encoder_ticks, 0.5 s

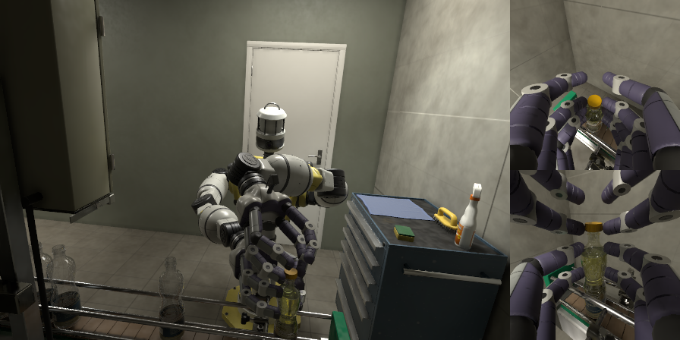R joints 89 -16 -62 35 -115 14 -91, 1080 377 170, 68 73 -2, 73 -68 0, 35, tips 30 -32 233, 29 29 233, -29 31 233, -29 -33 233. L joints 118 10 -102 47 -130 89 -14, 1089 387 268, 61 65 -45, 73 -68 0, 29, tips 29 27 235, 29 -28 235, -29 -29 235, -29 28 235. Torso joints 365. Camera 1649 486 632, -91 -33 -25, -36 93 6
3060,1868,1342,2446,737,2210,1014,35,30,-32,233,29,29,233,-29,31,233,-29,-33,233,3389,2164,887,2578,574,3062,1894,29,29,27,235,29,-28,235,-29,-29,235,-29,28,235,365

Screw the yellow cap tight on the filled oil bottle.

3060,1866,1340,2442,741,2210,1009,21,28,-17,228,31,5,225,-27,2,222,-27,-3,222,3398,2219,895,2668,575,3030,1888,0,29,13,229,29,-7,228,-29,-6,227,-29,8,227,365
